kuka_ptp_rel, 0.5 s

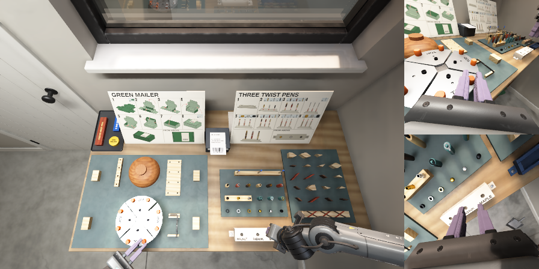R joints 26 70 -98 126 -31 -52 -35, 121 -280 980, 0 0 -100, -46 -89 0, 27. L joints -20 48 -87 73 66 35 -138, 79 244 944, 71 -63 -31, -67 -74 -3, 16. Torso joints 786. Base. Head 0 69. Camera 216 0 1813, 36 0 -93, 0 -100 0

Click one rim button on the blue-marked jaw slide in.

R: PTP_REL {A1 -0.02, A2 -0.12, A3 -0.01, A4 -0.09, A5 0.05, A6 -0.01, A7 -0.01}
L: PTP_REL {A1 0.02, A2 1.30, A3 -0.52, A4 2.13, A5 0.00, A6 -0.54, A7 -0.84}
L: GRIP(26.6)
